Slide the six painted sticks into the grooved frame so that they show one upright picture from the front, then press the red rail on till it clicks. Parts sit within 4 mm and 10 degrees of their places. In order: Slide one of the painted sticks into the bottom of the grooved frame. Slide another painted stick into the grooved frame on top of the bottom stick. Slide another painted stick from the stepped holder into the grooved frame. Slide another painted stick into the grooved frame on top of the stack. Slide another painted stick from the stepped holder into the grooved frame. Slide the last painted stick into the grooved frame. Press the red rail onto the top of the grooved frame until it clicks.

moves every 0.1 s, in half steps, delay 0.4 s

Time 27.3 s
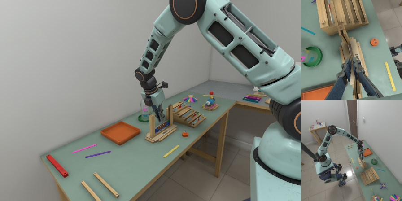C520 R509593440525593527573500431008e525474359

R589486553504500495500
R591496552
R589500553504500495500
R592504554504502495500
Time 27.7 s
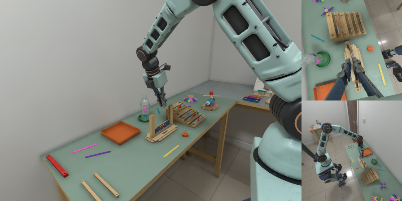C520 R514571443525593527573500432008e534466356

R588518551
R583534550503500498500
R572556542505500497500
R560574533e483534544
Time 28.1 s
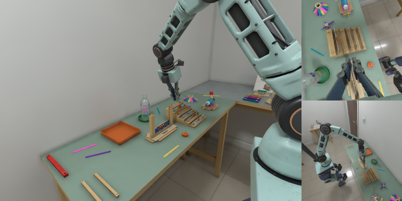C520 R531569453527592529573500432008e540464361

R542578525503498498500e480538541
R531572519
R524558514502500499500
R517542509
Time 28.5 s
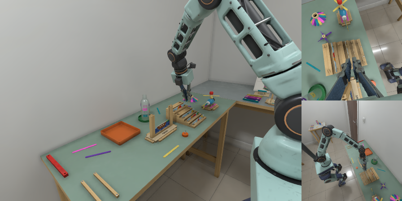C520 R550575464529590531573500431008e542467370

R507520505
R503506501
hold
hold
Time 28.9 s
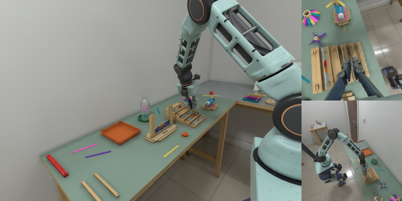C520 R559591469530590532573500432008e539475379

R500522500
R502544499
R500546500
R497532499
